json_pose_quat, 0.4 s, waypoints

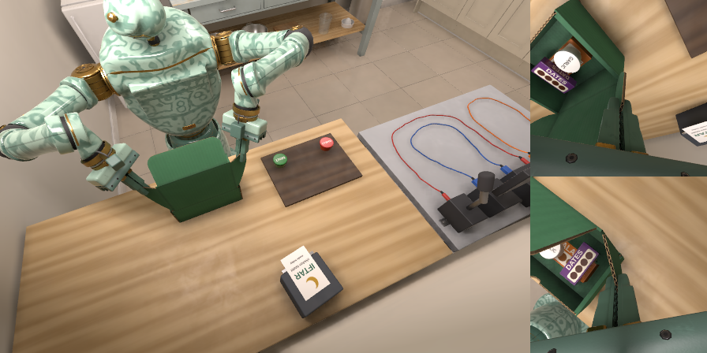R 610 -152 188, 27 30 -92, 77 -64 1, 2. L 611 122 186, 27 -30 -91, 77 64 1, 2. Base. Camera 1039 37 752, -50 18 -84, 38 92 -3
{"right": {"position": [0.610, -0.152, 0.188], "rotation": [0.082, -0.887, -0.414, -0.189], "gripper": 0.002}, "left": {"position": [0.611, 0.122, 0.186], "rotation": [0.191, 0.415, 0.886, -0.081], "gripper": 0.002}, "base": [0.000, 0.000, 0.000]}

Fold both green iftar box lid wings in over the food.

{"right": {"position": [0.599, -0.135, 0.181], "rotation": [0.045, -0.954, -0.245, -0.168], "gripper": 0.000}, "left": {"position": [0.599, 0.105, 0.180], "rotation": [0.171, 0.250, 0.952, -0.042], "gripper": 0.000}}
